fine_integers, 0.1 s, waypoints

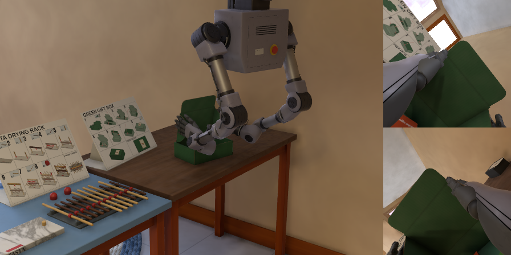R 317 -48 982, 55 83 8, 81 -56 19, 31, tips 56 104 75, 30 145 95, 5 155 100, -20 145 97, -45 123 84. L 316 43 983, 56 -82 8, -80 -57 -19, 31, tips 55 -104 74, 31 -145 94, 5 -154 101, -20 -145 97, -45 -123 84. Base. Camera -1650 1648 1707, 75 -60 -28, -62 -78 0
31656,-4839,98248,-15077,-10032,-18177,3101,5577,10381,7453,3047,14460,9544,500,15504,10031,-2014,14489,9661,-4456,12326,8392,31565,4289,98320,15171,-9991,18291,3090,5537,-10365,7437,3055,-14511,9445,500,-15399,10122,-2015,-14513,9707,-4454,-12321,8427,0,0,0

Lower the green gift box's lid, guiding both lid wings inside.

28657,-4637,96766,-14860,-10000,-18019,2961,5580,10359,7468,3041,14003,9978,500,15771,9359,-2019,14447,9768,-4357,11832,8994,28590,3871,96776,15228,-9630,17711,2725,5641,-10375,7516,2930,-13605,10438,500,-15299,10222,-2023,-14275,9989,-4369,-11886,8939,-7,-6,-2
